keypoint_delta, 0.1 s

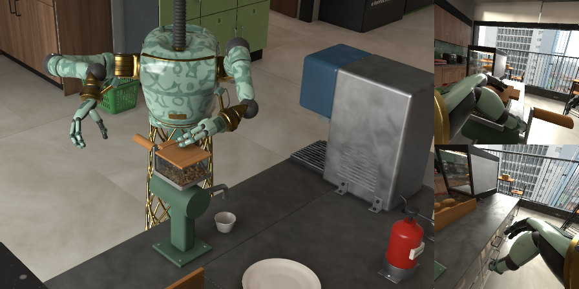R -311 820 1475, 40 82 -41, -72 0 -69, 60, tips 13 3 104, 18 76 105, 3 75 105. L -62 774 1418, -88 47 -3, 12 28 95, 76, tips 13 5 104, 18 -83 105, 4 -84 105. Camera 1083, 2 49 87, 100 -3 0

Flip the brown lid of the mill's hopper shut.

R500500500504500503498500496t500500500i500500500m500500500 L500501500500498496501501504t500501500i500500499m498503501
